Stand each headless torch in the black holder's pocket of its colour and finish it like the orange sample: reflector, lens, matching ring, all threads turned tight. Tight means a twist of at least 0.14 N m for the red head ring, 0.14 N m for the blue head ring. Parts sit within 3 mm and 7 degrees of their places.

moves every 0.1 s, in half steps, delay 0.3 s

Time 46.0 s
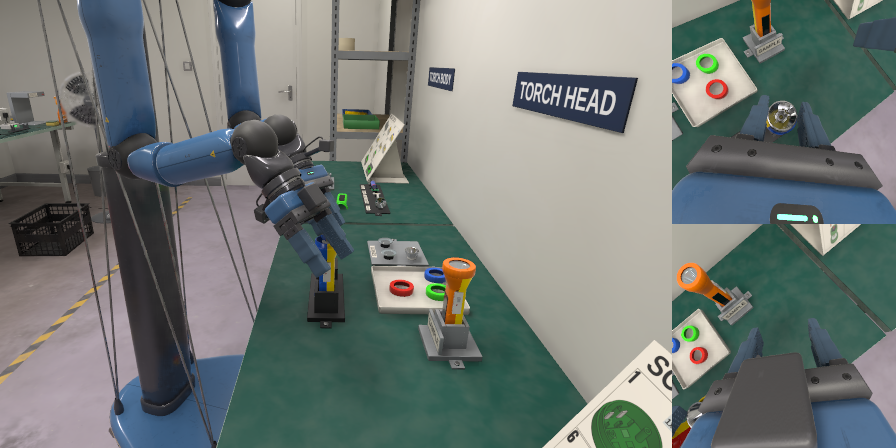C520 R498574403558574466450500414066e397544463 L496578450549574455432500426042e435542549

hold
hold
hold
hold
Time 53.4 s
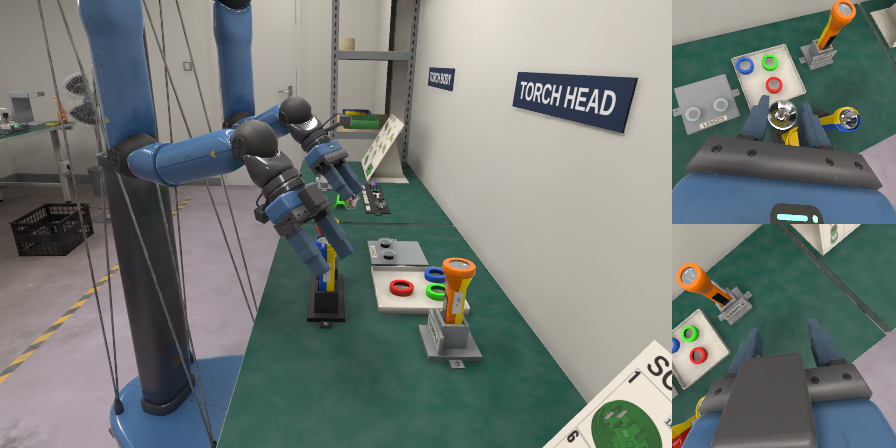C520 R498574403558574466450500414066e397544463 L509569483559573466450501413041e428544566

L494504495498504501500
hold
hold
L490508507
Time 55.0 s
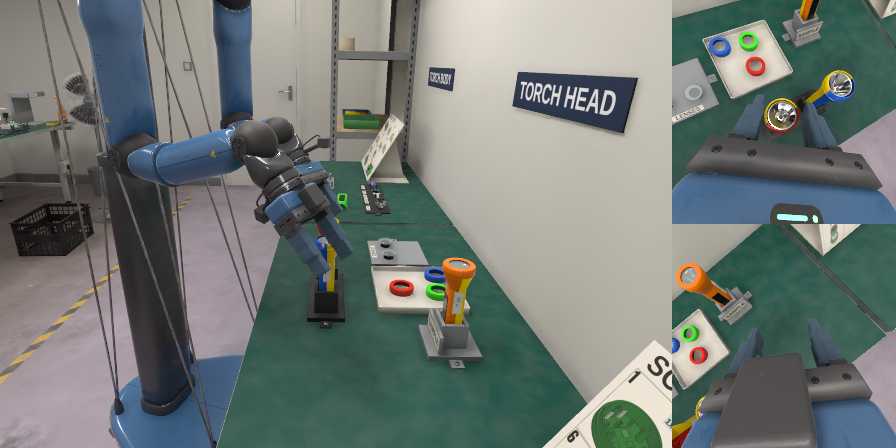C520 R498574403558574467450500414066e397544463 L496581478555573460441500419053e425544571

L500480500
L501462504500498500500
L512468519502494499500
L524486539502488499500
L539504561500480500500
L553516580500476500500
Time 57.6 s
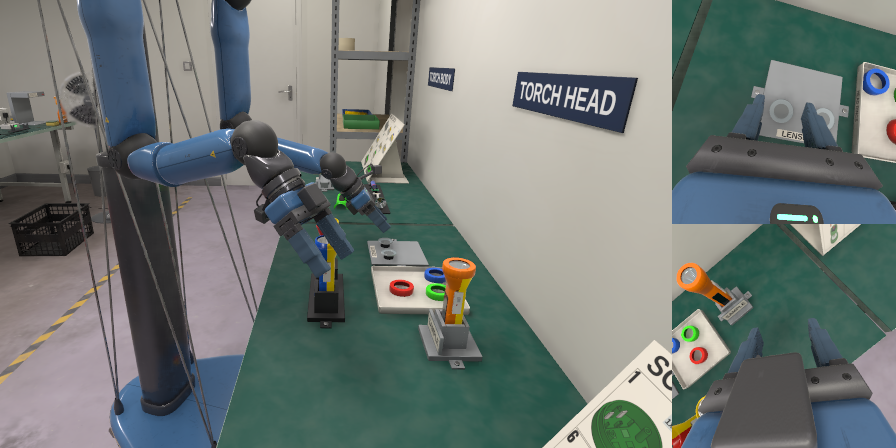C520 R498574403558574467450500414066e397544463 L535609538567574503505500400053e425544567

L511536501
L510530499
L506520500
L502510501
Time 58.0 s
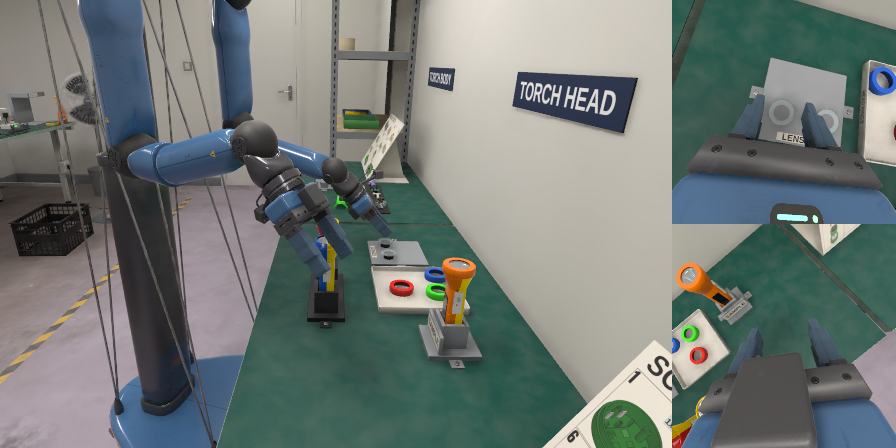C520 R498574403558574467450500414066e397544463 L537614538567574503505500400053e428544566

hold
hold
L500498500500500500497
hold
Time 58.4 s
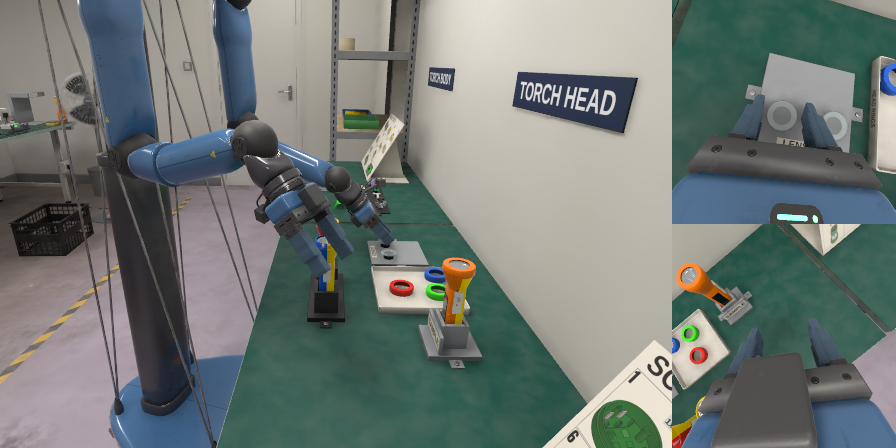C520 R498574403558574467450500414066e397544463 L538619538567574503505500400053e431544565

hold
hold
L500500500500500500497
hold
L500498500500500500497
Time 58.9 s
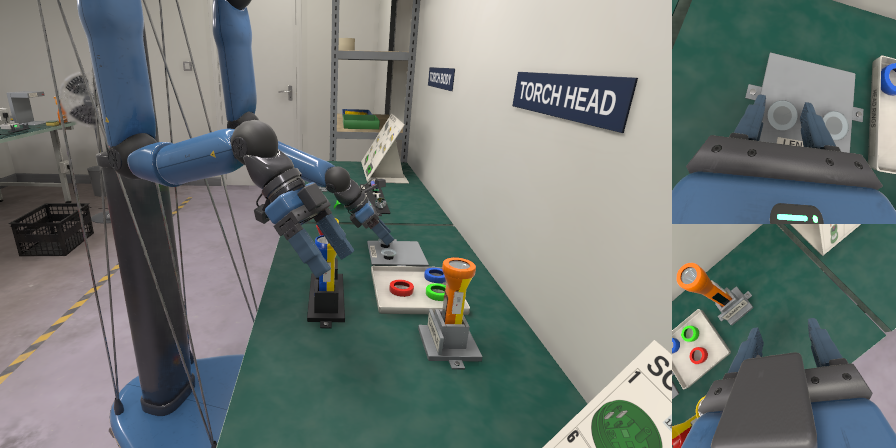C520 R498574403558574467450500414066e397544463 L538618538567574503505500400050e431544565

hold
L500500500500500500497
hold
L498500501500500500497
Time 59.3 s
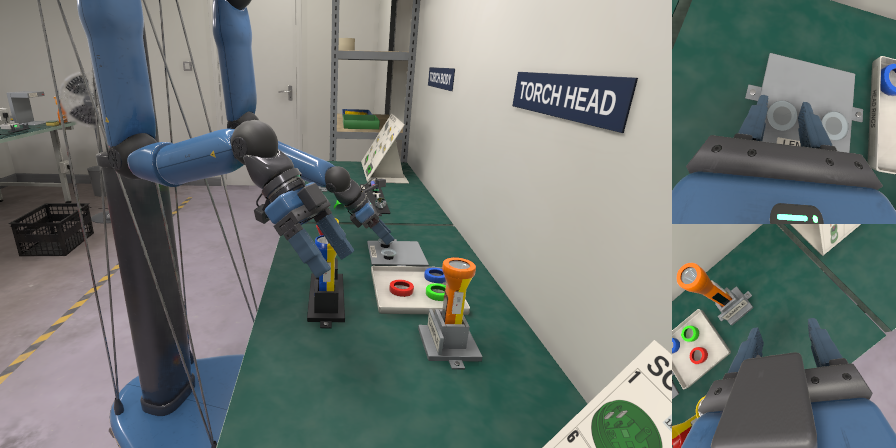C520 R498574403558574467450500414066e397544463 L539618538567574503505500400044e431544565

hold
hold
hold
L499480498
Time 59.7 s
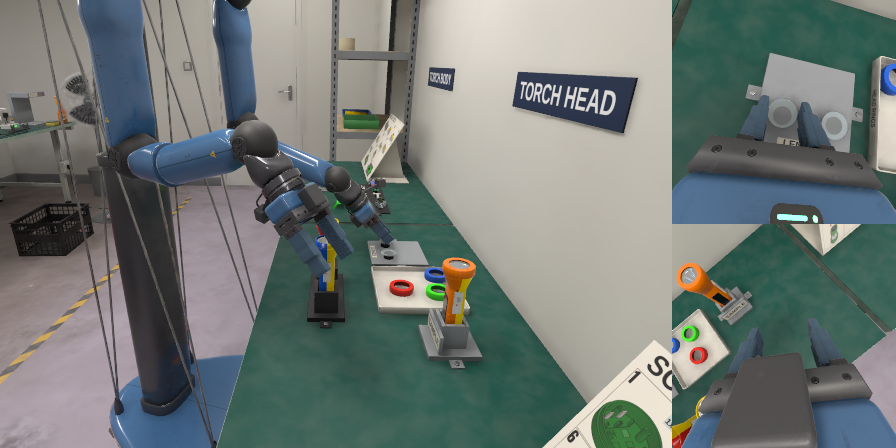C520 R498574403558574467450500414066e397544463 L538618538567574503505500400042e431544565

L498458494
L490450474500506500500
L477450450502512499500
L467448430502516499500
L466448418501518498500
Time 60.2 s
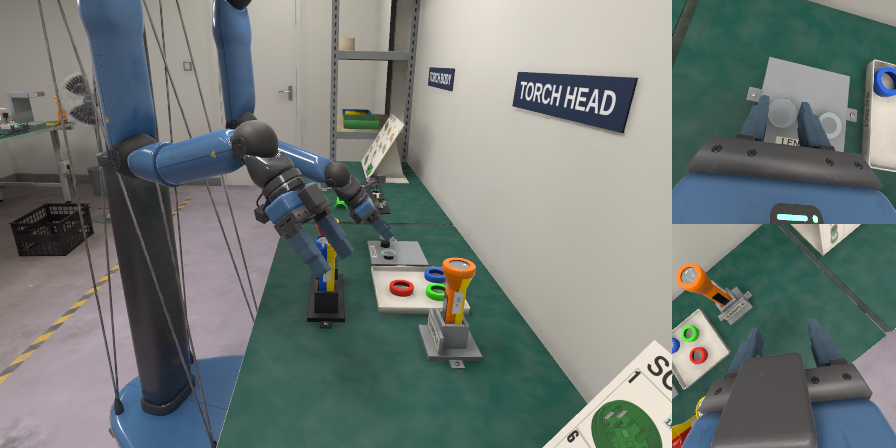C520 R498574403558574467450500414066e397544463 L538615538567574503505500400042e429544565

L462450413499520498500
L462450413500522500500
L462448413500522500500
L461448411500522500500
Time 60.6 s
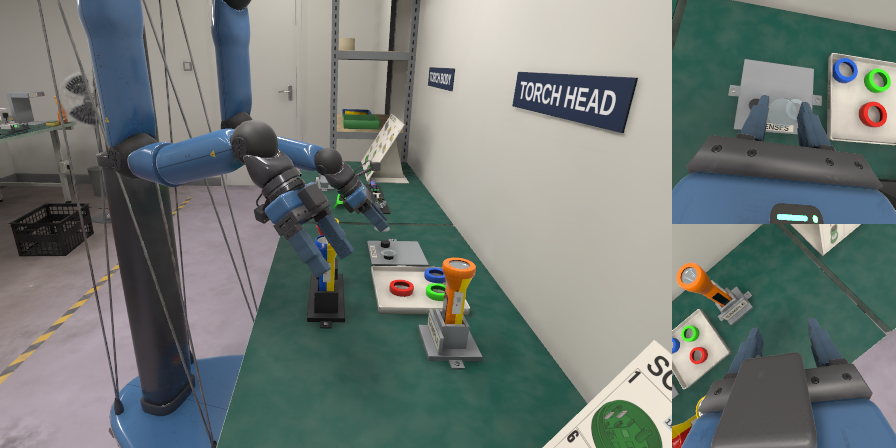C520 R498574403558574466450500414066e397544463 L532602523567574497493501400042e426544567

L461448411500522500500
L461448411498522501500
L460448414499522502500
L460448414501524502500
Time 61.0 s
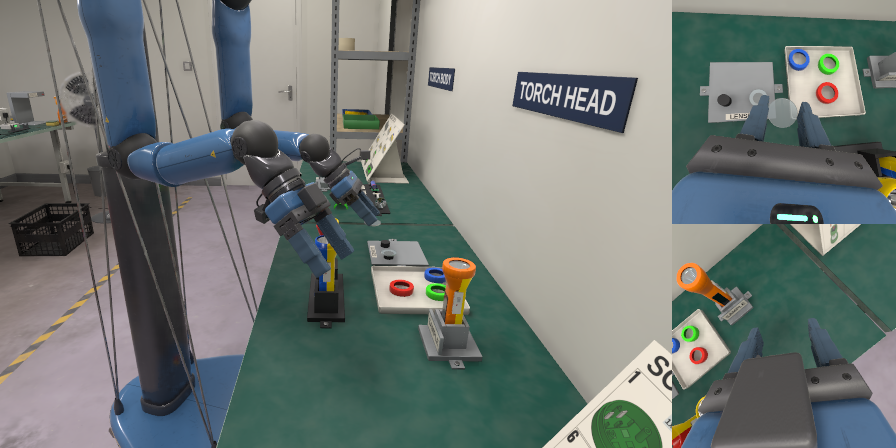C520 R498574403558574466450500414066e397544463 L524592507567574487479502402042e426544568

L462448413498524501500
L461450411498524501500
L457460411501524502500
L456476409501524502500
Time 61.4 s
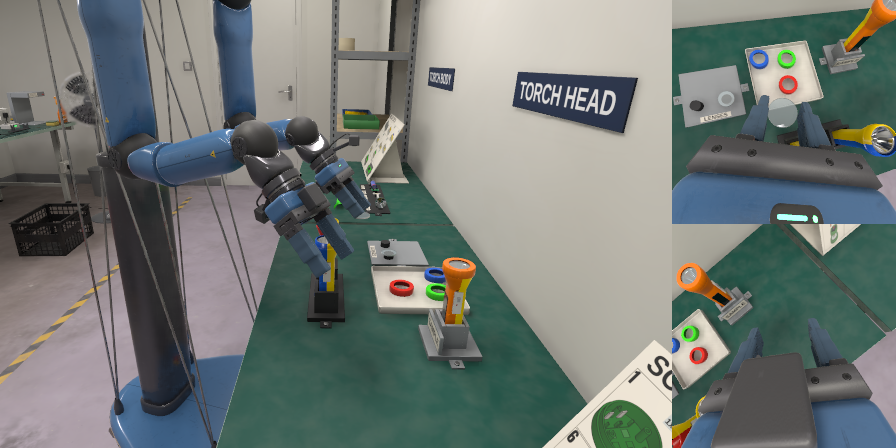C520 R498574403558574466450500414066e397544463 L513579485562574475461502408042e430544564

L457506411498526501500
L459532416498524501500
L468538434499518502500
L479530458499514502500
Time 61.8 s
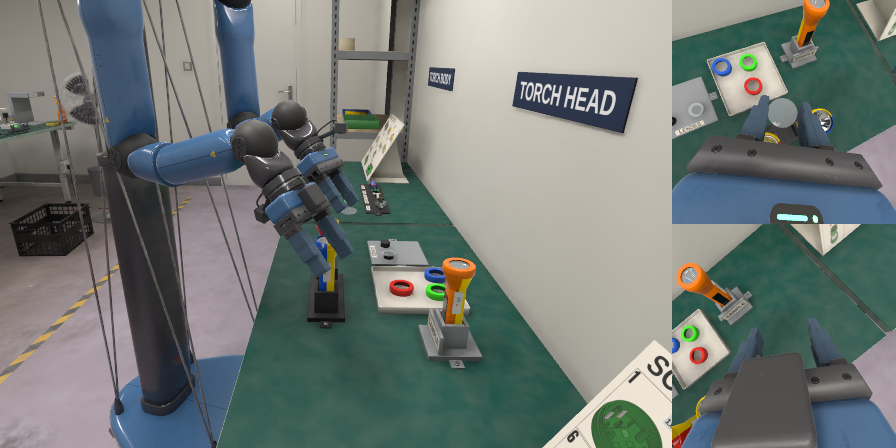C520 R498574403558574466450500414066e397544463 L505571467557574465446501416042e434543555

L490516480
L496506495
hold
hold
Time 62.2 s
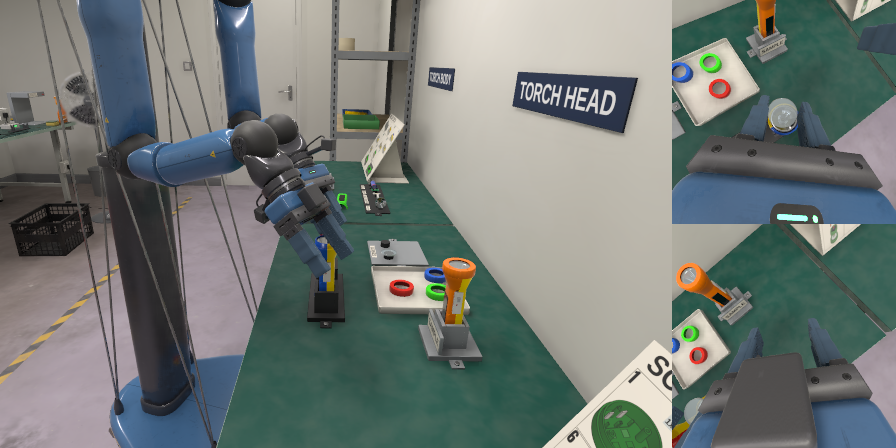C520 R498574403558574467450500414066e397544463 L497578450550575455433500426042e436542549

L495502506
L492506509
L494510508
L497512505500500500511
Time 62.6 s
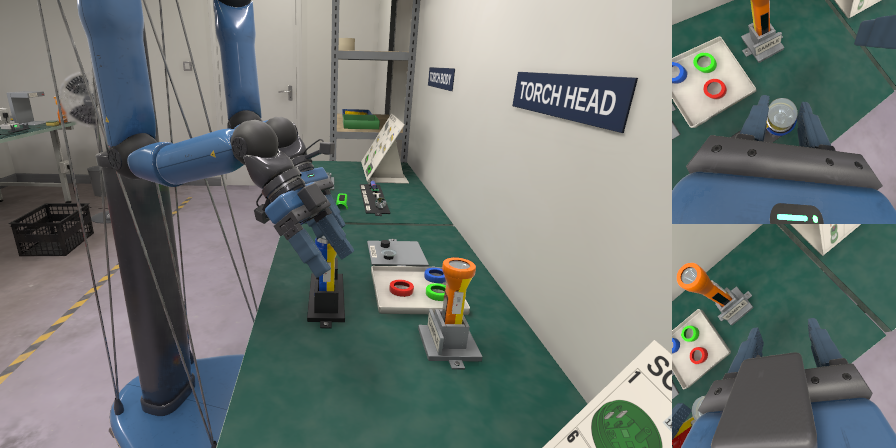C520 R498574403558574466450500414066e397544463 L496578449549575455432500426042e436542549

L499508502
hold
hold
hold
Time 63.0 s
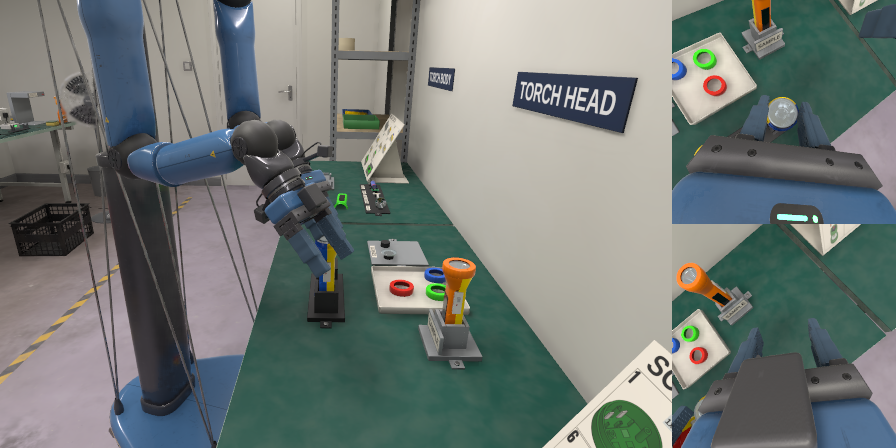C520 R498574403558574467450500414066e397544463 L495581451549575455432500426042e435543550

hold
L500480500
L501464504
L509468516500496500500
L520482534502490499500
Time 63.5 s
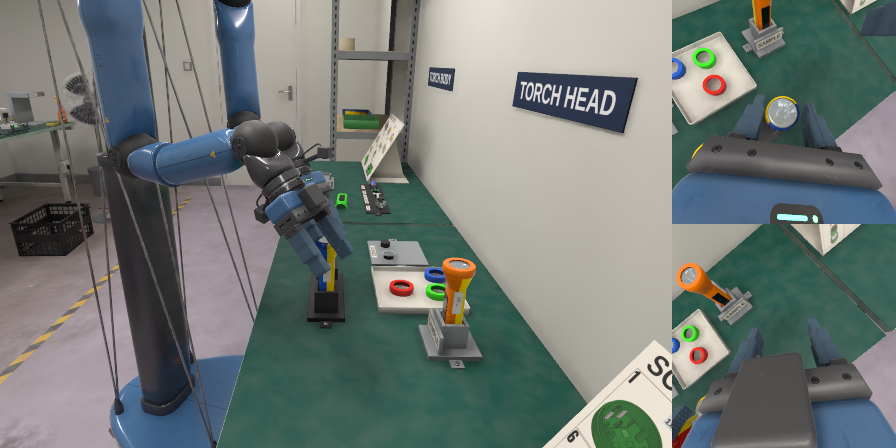C520 R498574403558574467450500414066e397544463 L495581451549575455432500426053e435543550

L534498559501484498500
L546514578499480498500
L551522587500478500500
L552522591500476500500
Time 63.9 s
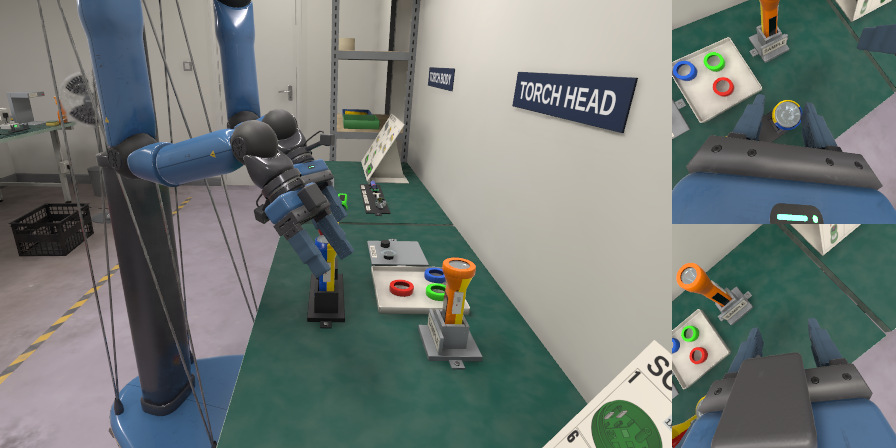C520 R498574403558574467450500414066e397544463 L497575454551575457435500424053e435543552

L549526590500476500500
L548530586499476498500
L548534584501476498500
L546540585502478499500
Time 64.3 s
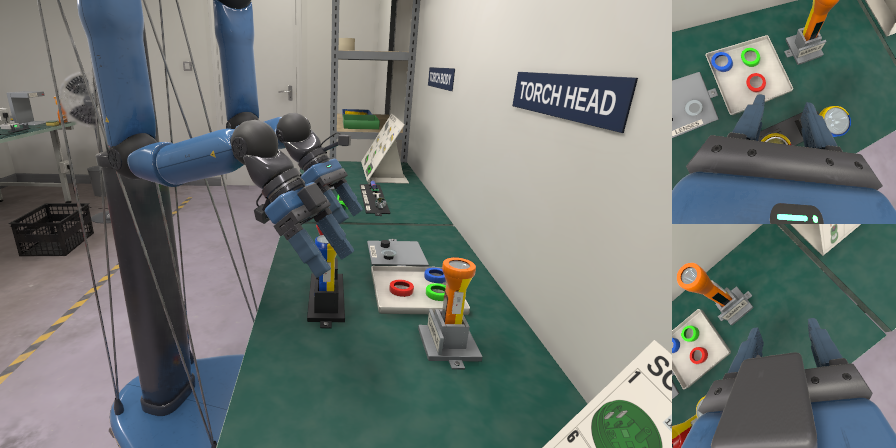C520 R498574403558574467450500414066e397544463 L508579473557574466448500414053e432544560

L545544583500478500500
L545548581500476500500
L543552581502478499500
L542552577500480500500
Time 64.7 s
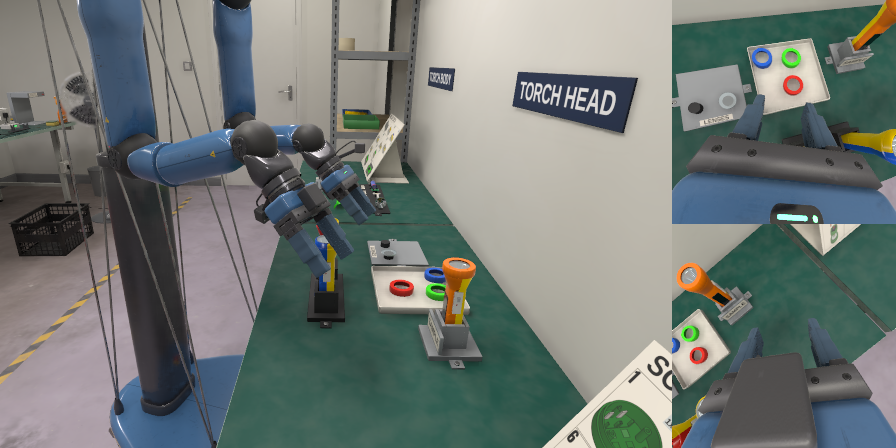C520 R498574403558574467450500414066e397544463 L519587492563574476464500407053e429544565

L539548570500480500500
L535544556500484500500
L527542534500490500500
L516538512
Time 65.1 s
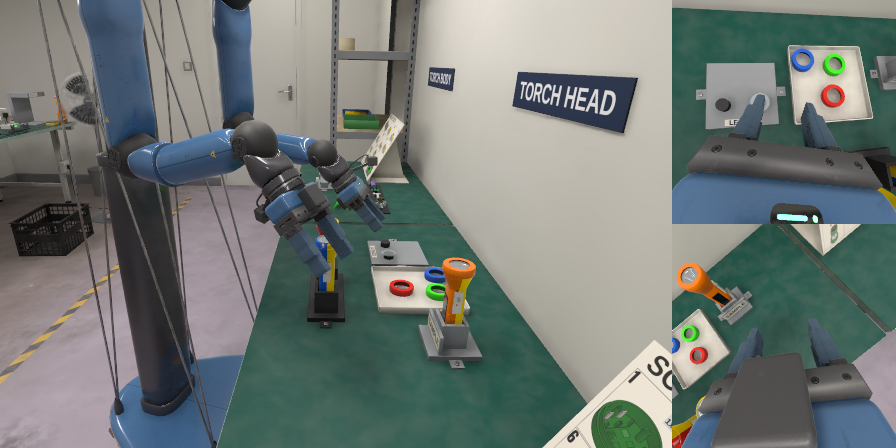C520 R498574403558574467450500414066e397544463 L529598510565574487480500402053e428544566

L507522502
L502506499
hold
hold
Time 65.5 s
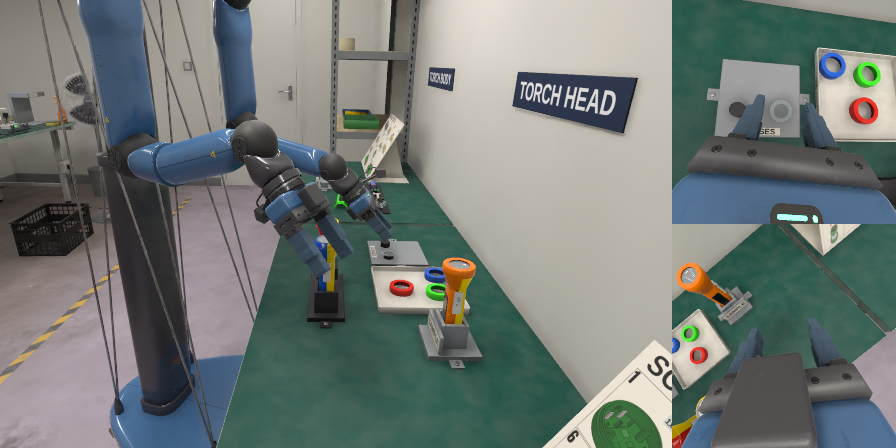C520 R498574403558574466450500414066e397544463 L535608518566575492489500401053e431544564

hold
hold
L504512499
L508526498
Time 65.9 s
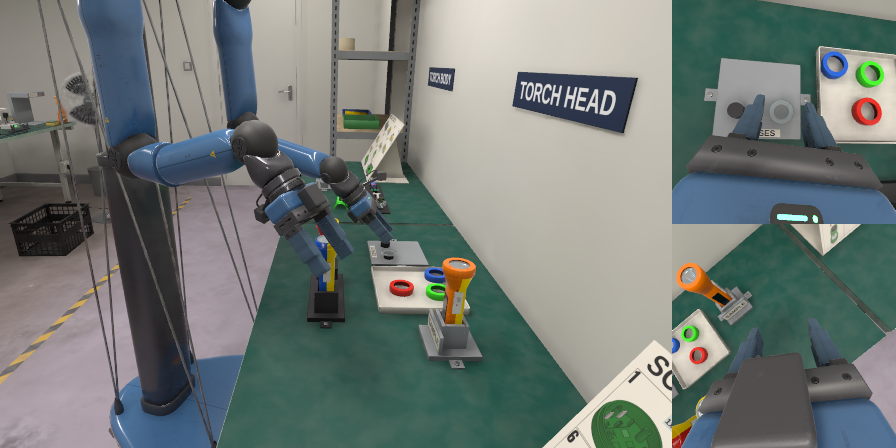C520 R498574403558574467450500414066e397544463 L536609518566574492489500401053e431544564

L510534499
L510536499
L508530500
L506520498
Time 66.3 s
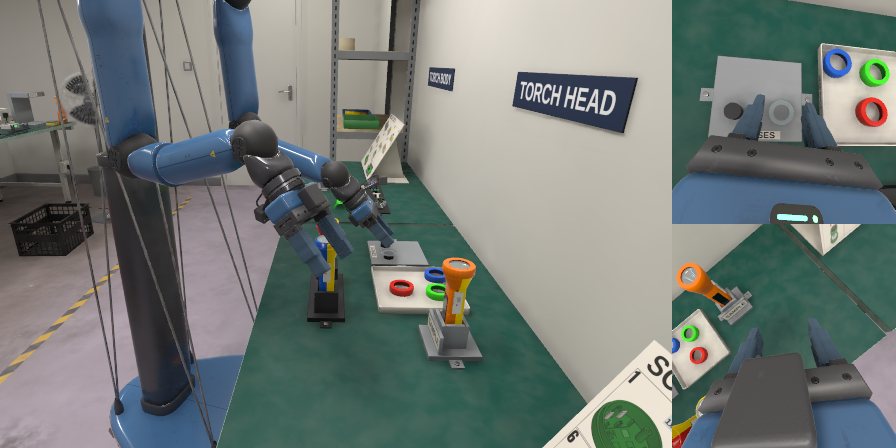C520 R498574403558574466450500414066e397544463 L537612518566574492488500401053e433544563

L502510499
L500502500
hold
L500498500499500498497
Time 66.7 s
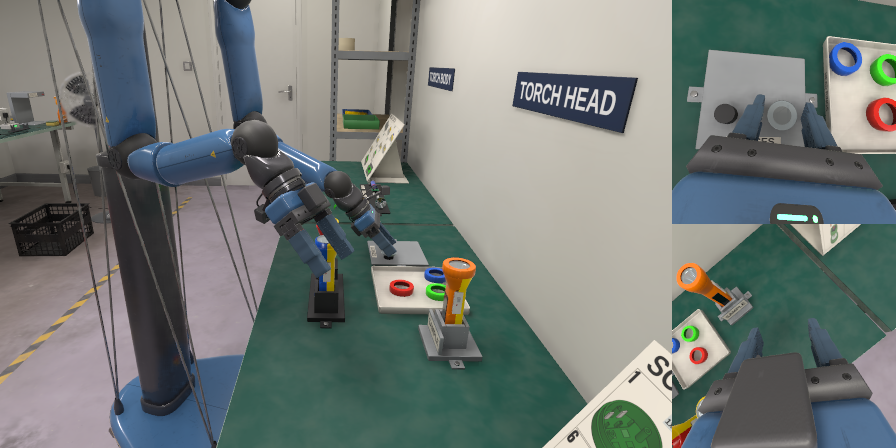C520 R498574403558574467450500414066e397544463 L539618518566574492488500401053e436544561

hold
hold
hold
hold
L500500500501500502497
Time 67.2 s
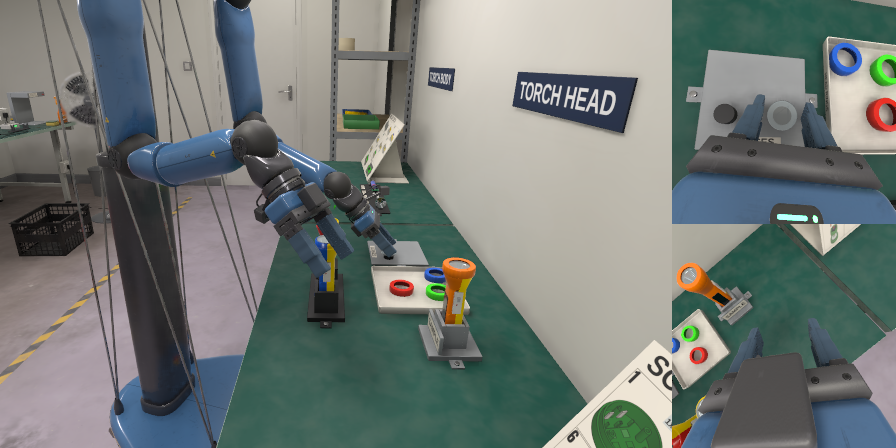C520 R498574403558574467450500414066e397544463 L539618518567574492489500401053e436544561

hold
L500500500500500500497
hold
L500500500500500500497
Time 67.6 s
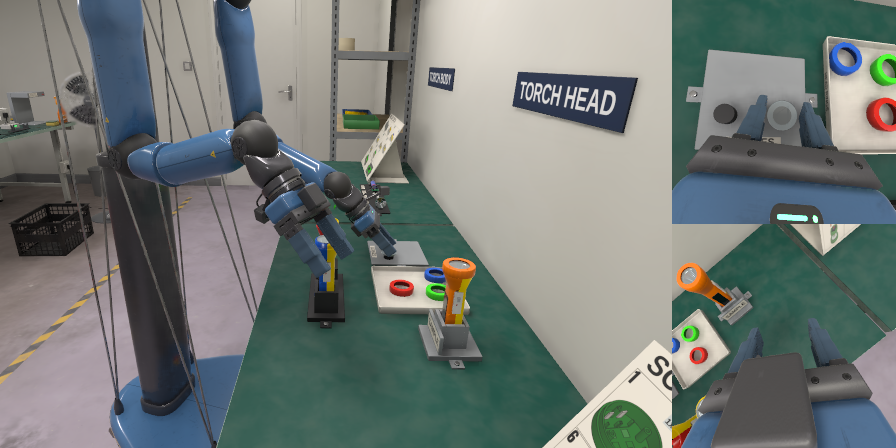C520 R498574403558574467450500414066e397544463 L539618518567574492488500401047e437544561

hold
L500498500500500500497
hold
hold
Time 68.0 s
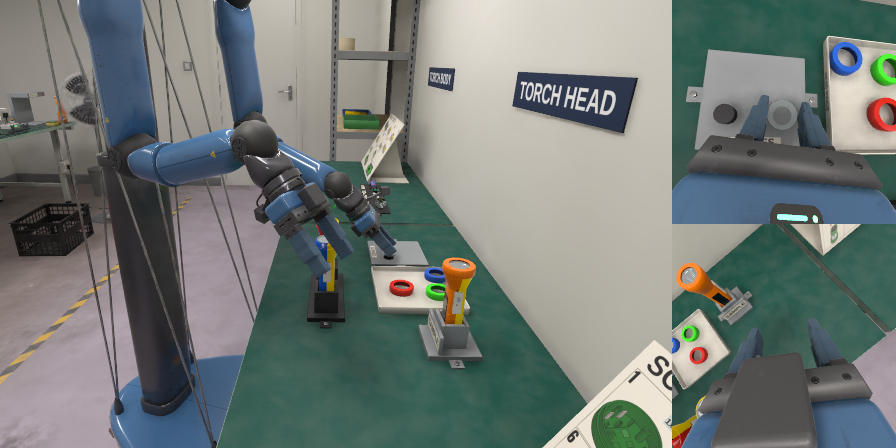C520 R498574403558574467450500414066e397544463 L539618518566574492488500401042e437544561

hold
L498478501
L494452495
L480432481501506498500
L465420465501512498500
L453418455502514499500
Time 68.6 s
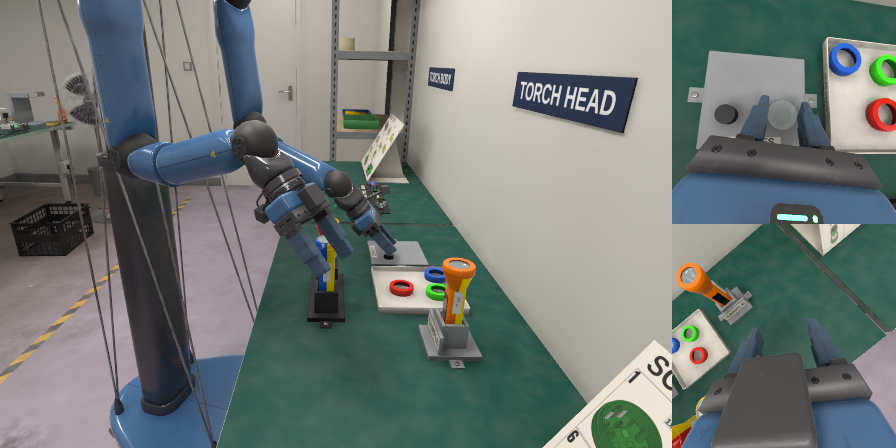C520 R498574403558574467450500414066e397544463 L539618518566574492488500401042e436544561

L450416450502516499500
L449416448500520500500
L449416448500520500500
L449416448500520500500
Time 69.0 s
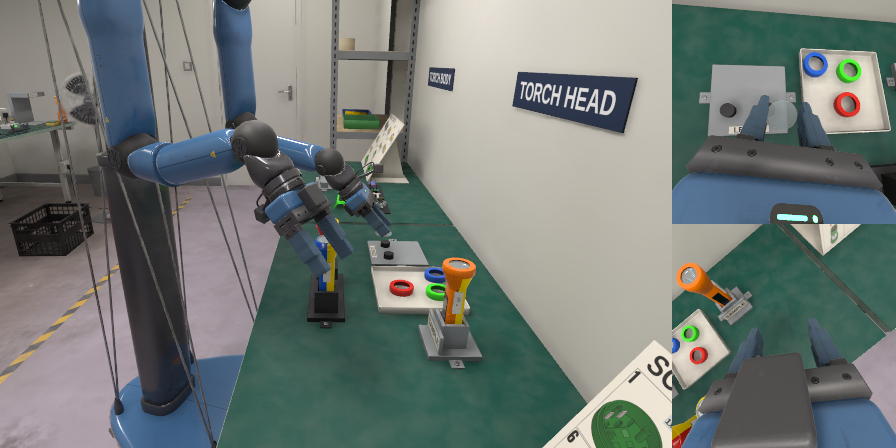C520 R498574403558574466450500414066e397544463 L532600511567574488481501402042e429544565

L449420446498522501500
L443436440498524501500
L435458436501524502500
L430496433501524502500
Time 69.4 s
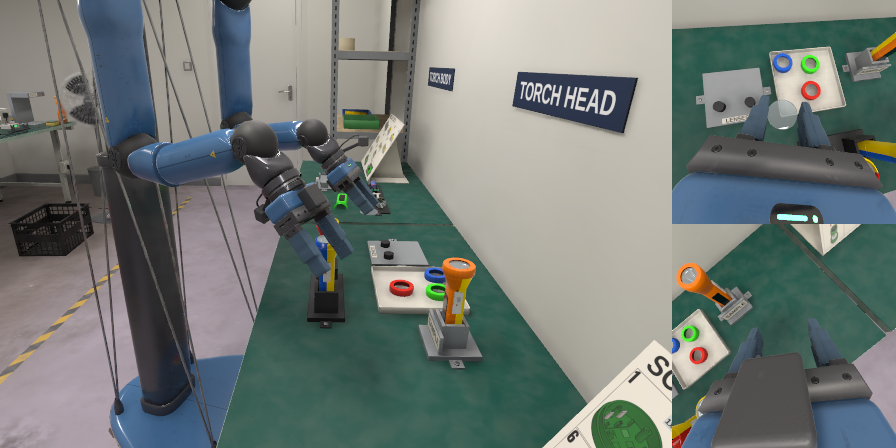C520 R498574403558574466450500414066e397544463 L520581500564574479467502406042e426544568

L432526431499522502500
L444536444498518501500
L461530461500514500500
L480516481
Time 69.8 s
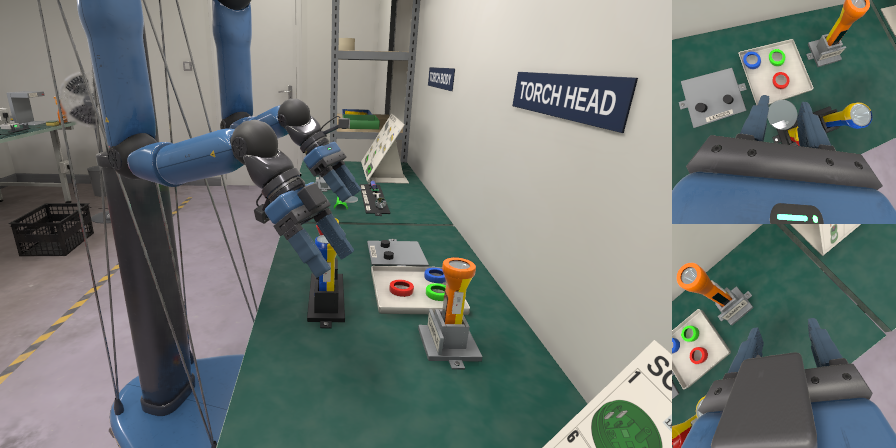C520 R498574403558574466450500414066e397544463 L508571488560574469453501412042e426544569

L494504493
hold
hold
L497504503
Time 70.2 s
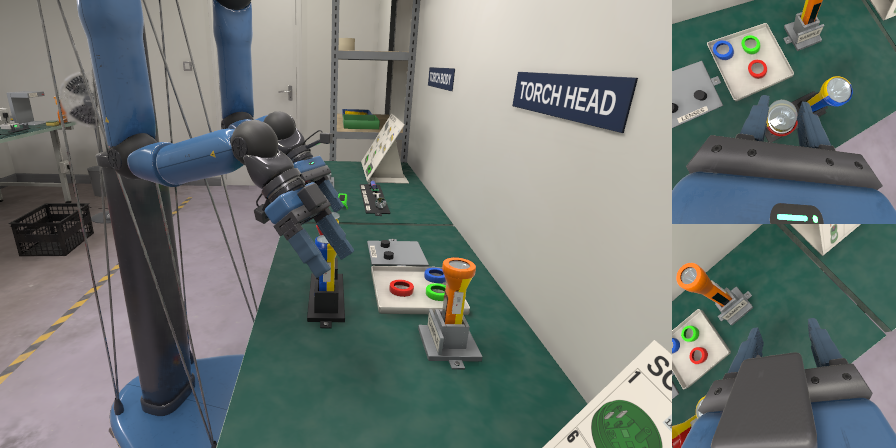C520 R498574403558574466450500414066e397544463 L497578477555574462442501418042e426544569

L493508506
L493512504
L497512503498500501511
hold
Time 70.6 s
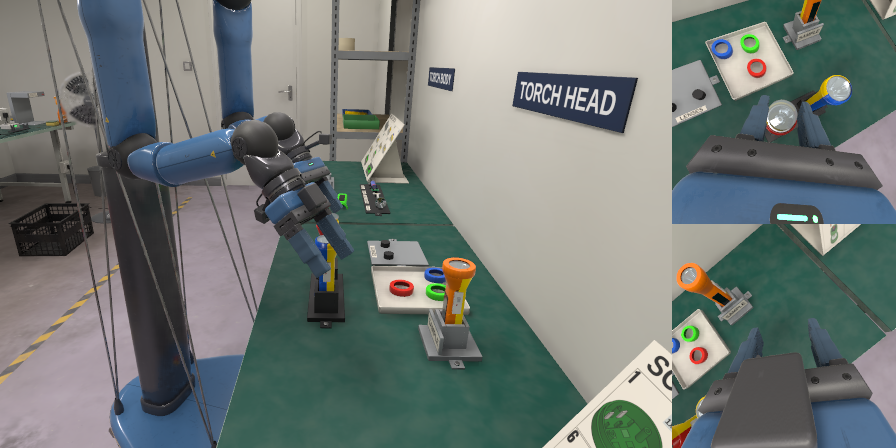C520 R498574403558574467450500414066e397544463 L496579477555574462442501418042e426544569

L500502500500500500500
hold
L500500500
hold
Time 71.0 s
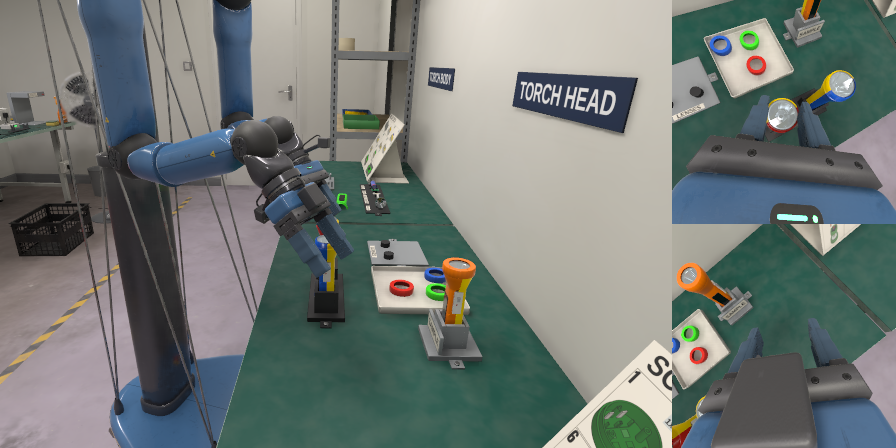C520 R498574403558574466450500414066e397544463 L496581478555574461442500418042e425544571

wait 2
L500476500
L501456502499498502500
L502462508490486507500
L506476515481472514500
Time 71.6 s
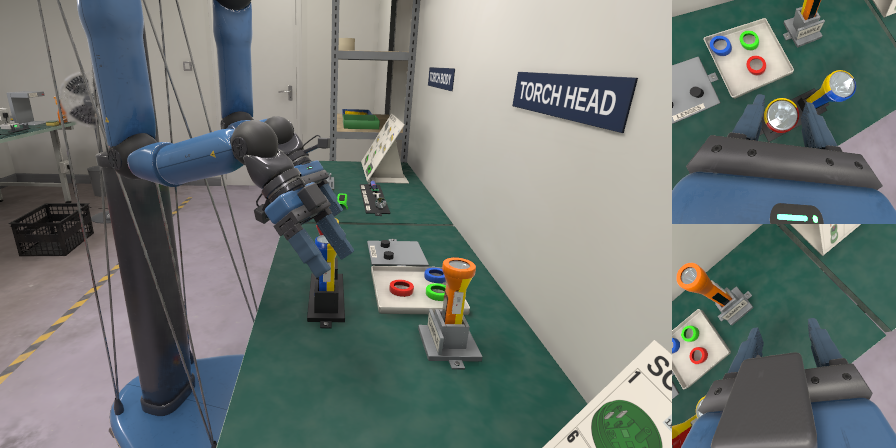C520 R498574403558574467450500414066e397544463 L496581478555574461442500418053e425544571

L509486522473460521500
L512490526466450525500
L513492530460444528500
L513492531458440529500
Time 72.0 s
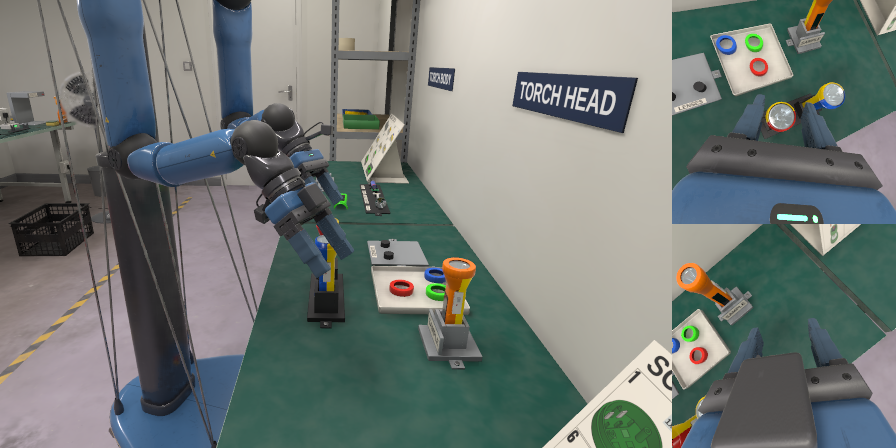C520 R498574403558574467450500414066e397544463 L496573480555574462452491413053e425544571

L512494532457438529500
L513492531457438529500
L513492531457438529500
L513492531457438529500
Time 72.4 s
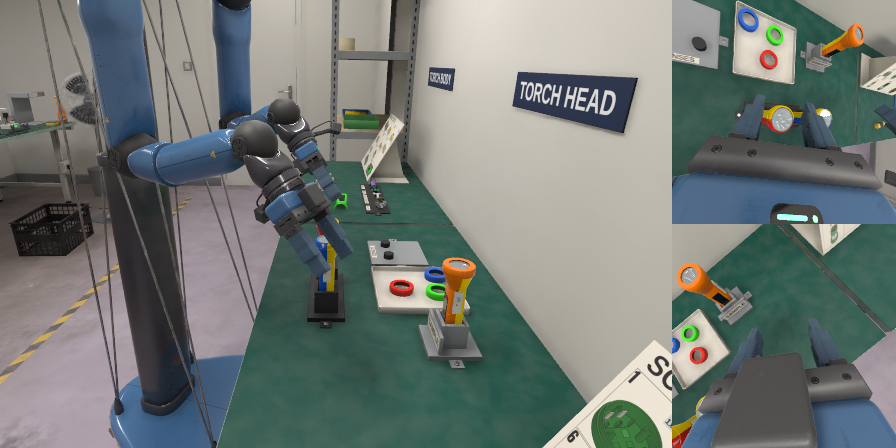C520 R498574403558574467450500414066e397544463 L499571486554575463496458409053e423544573

L514492533457438529500
L514490533455438530500
L513490531455438530500
L513492531456436528500
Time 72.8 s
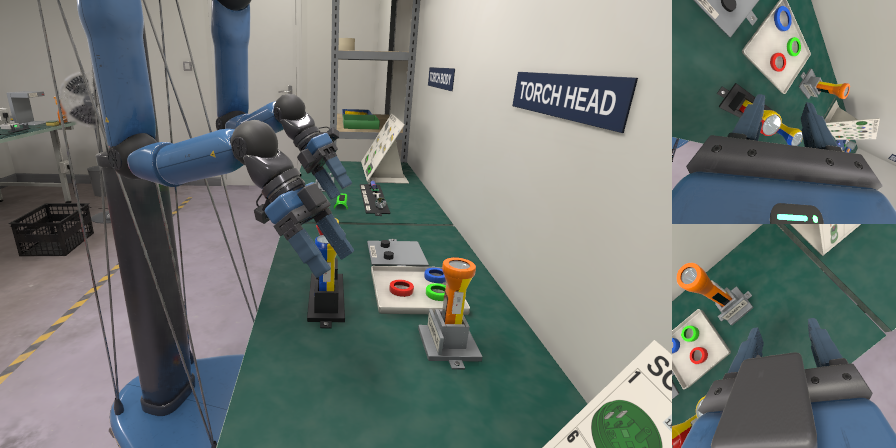C520 R498574403558574467450500414066e397544463 L502570493555575463547436438053e421544575

L513492531456436528500
L513492531456438528500
L514492533454438528500
L514492533454440528500
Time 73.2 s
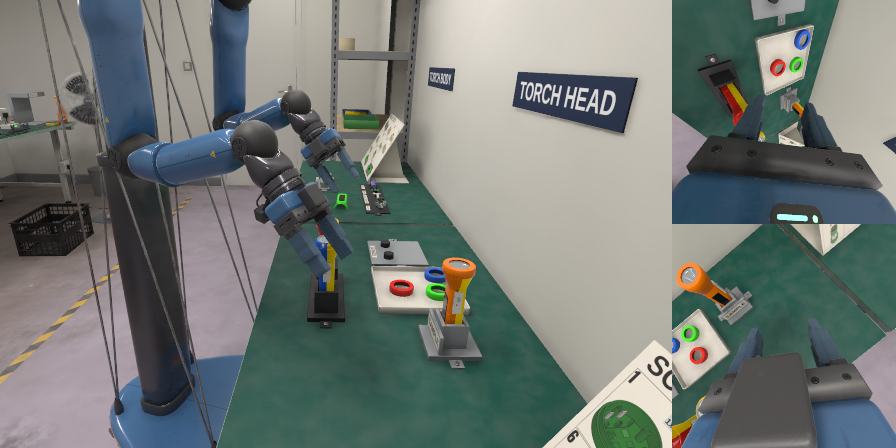C520 R498574403558574467450500414066e397544463 L505568499555575463576437485053e418543576

L513492530458442527500
L512492528461446524500
L511492524466454518500
L508494519472462517500
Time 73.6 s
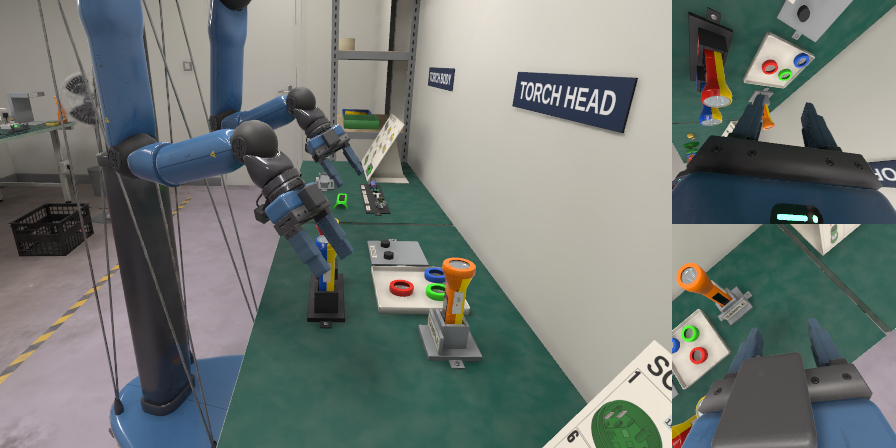C520 R498574403558574467450500414066e397544463 L508566507556575464581461543053e415543576

L506496513481474512500
L505498509487484506500
L501498504495492504500
hold
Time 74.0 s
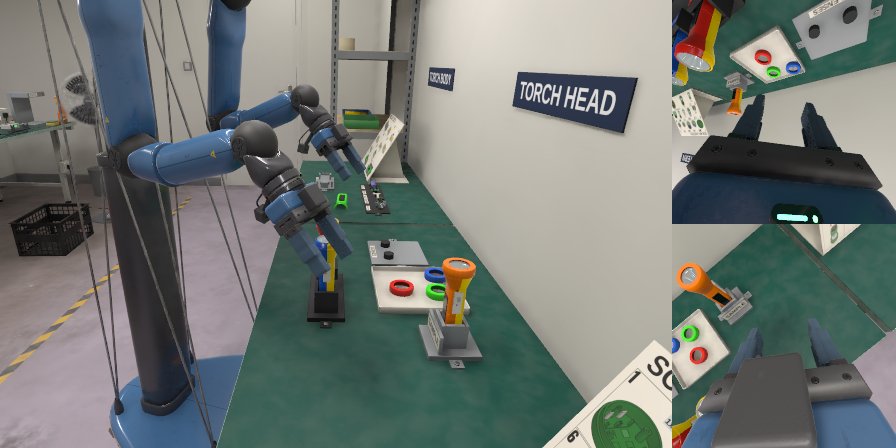C520 R498574403558574467450500414066e397544463 L511565513556574464559494580053e413543576

L500500500
hold
B500500499
B502498492
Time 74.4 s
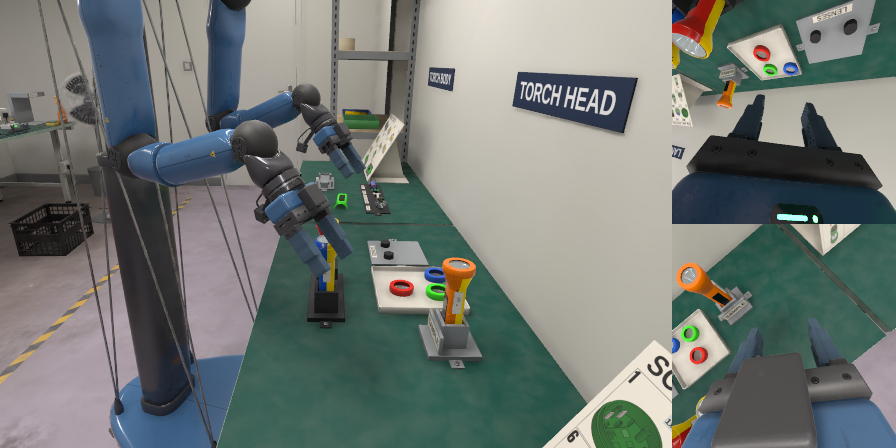C520 R498574403558574466450500414066e397544463 L511564514557574464553501585053e413543575

B505494479
B508490465
B511487452
B514484442
B516481435
